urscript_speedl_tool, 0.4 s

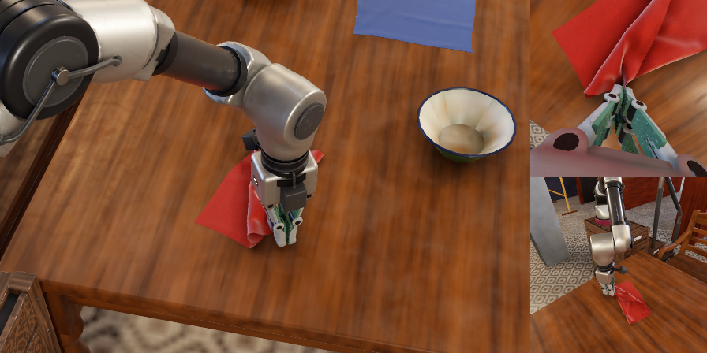R 33 1004 795, 0 100 1, 94 0 33, 2. Camera 1789, 1 75 66, 100 -1 0

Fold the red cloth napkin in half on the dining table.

speedl(in_tool([0.072, -0.116, -0.075, -0.02, 0.00, 1.04]), a=5)
rq_move(255)
